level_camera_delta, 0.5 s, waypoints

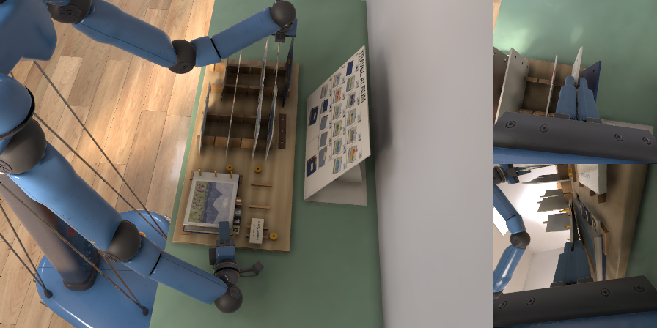R -61 1346 708, -8 11 99, -1 99 -11, 2. L 114 1190 1335, 3 84 54, 100 3 -9, 6. Base. Camera 1399, 0 82 57, 100 0 0

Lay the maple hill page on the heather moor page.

R500501500499500500523 L478413497496500460494 B500500500
